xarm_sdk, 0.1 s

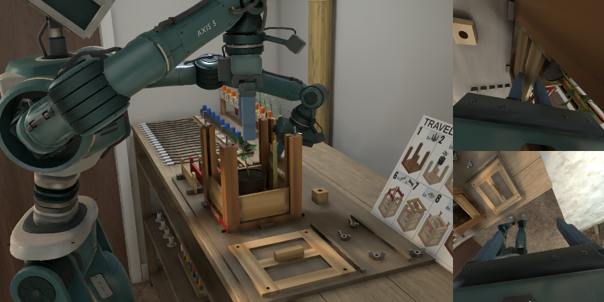R 422 -300 396, 0 0 -100, 0 -100 0, 110. L 538 174 143, -42 15 -89, -89 -28 37, 21. Base. Camera 375 -1131 638, 1 94 -33, 100 -3 -4
right.set_servo_cartesian([421.8, -299.6, 395.6, 179.9, 0.3, 0.1])
right.set_gripper_position(850)
left.set_servo_cartesian([538.3, 173.7, 142.6, 157.4, 14.3, -78.4])
left.set_gripper_position(166)
base.move(0.0, 0.0, 0.0)

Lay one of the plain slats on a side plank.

right.set_servo_cartesian([422.6, -299.3, 395.3, 179.8, 0.3, 0.1])
left.set_servo_cartesian([538.3, 173.7, 143.6, 157.3, 14.3, -78.4])
left.set_gripper_position(204)
base.move(0.0, -0.1, 0.0)
